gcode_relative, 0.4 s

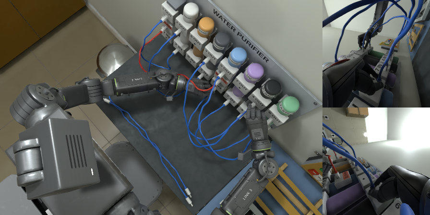R 586 -195 309, 70 60 -39, -5 59 81, 2, tips 16 29 104, 14 49 105, 5 38 52, -8 36 47, -18 35 43. L 582 -38 149, 71 -47 -53, -2 73 -68, 2, tips 14 -29 104, 13 -50 105, 5 -38 53, -9 -36 47, -19 -35 43. Base. Camera 184 -177 1286, 17 19 -97, 74 -67 0

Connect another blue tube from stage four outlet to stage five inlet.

T1 G91 G1 X5.4 Y-1.2 Z-0.1 A-0.1 B-1.1 C0.5 S0.0
T2 G91 G1 X1.0 Y0.3 Z0.1 A0.3 B-0.1 C0.3 S0.0
T2 M100 (middle) 0.0 0.1 -1.2
